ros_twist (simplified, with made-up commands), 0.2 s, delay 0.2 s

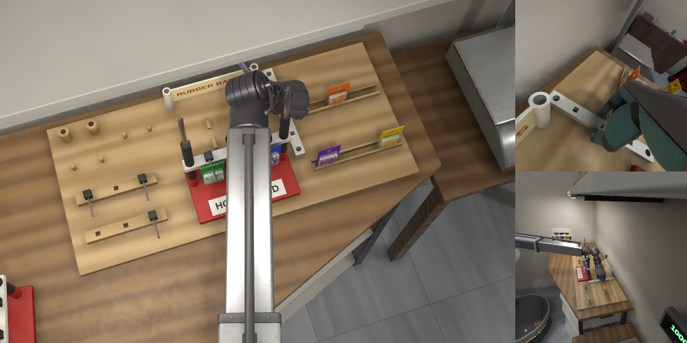R 818 -401 31, 18 7 -98, -7 -99 -9, 7, tips 15 29 122, 16 64 122, 6 36 87, -9 32 79, -18 32 70. Camera 230 -79 1324, 33 -15 -93, -39 -92 1

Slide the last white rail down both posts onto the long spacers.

twist: {linear: {x: 0.000, y: 0.000, z: 0.000}, angular: {x: 0.00, y: 0.00, z: 0.00}}
gripper: {position: 0.000}
thumb: {thumb_x: 0.000, thumb_y: 0.022, thumb_z: -0.006}
index: {index_x: 0.003, index_y: -0.025, index_z: -0.004}
middle: {middle_x: 0.000, middle_y: -0.005, middle_z: -0.008}
ring: {ring_x: 0.000, ring_y: 0.000, ring_z: -0.008}
little: {little_x: 0.002, little_y: -0.003, little_z: -0.011}
